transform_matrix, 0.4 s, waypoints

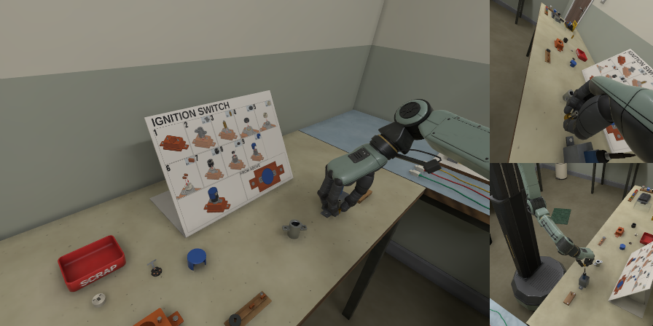R 539 -76 82, 4 0 -100, 51 86 2, 9, tips 19 42 148, 31 70 149, 8 70 150, -13 52 67. Base. Camera 320 458 508, 63 -58 -52, -65 -76 7
matrix: -0.861 0.508 0.040 0.539 0.508 0.861 -0.001 -0.076 -0.035 0.019 -0.999 0.082; gripper: 0.009; thumb: 0.019 0.042 0.148; index: 0.031 0.070 0.149; middle: 0.008 0.070 0.150; ring: -0.013 0.052 0.067
base: 0.000 0.000 0.000

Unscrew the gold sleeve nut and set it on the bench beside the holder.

matrix: -0.785 0.616 0.065 0.536 0.618 0.786 -0.003 -0.072 -0.053 0.038 -0.998 0.027; gripper: 0.000; thumb: 0.020 0.051 0.145; index: 0.030 0.067 0.148; middle: 0.008 0.063 0.147; ring: -0.013 0.051 0.067
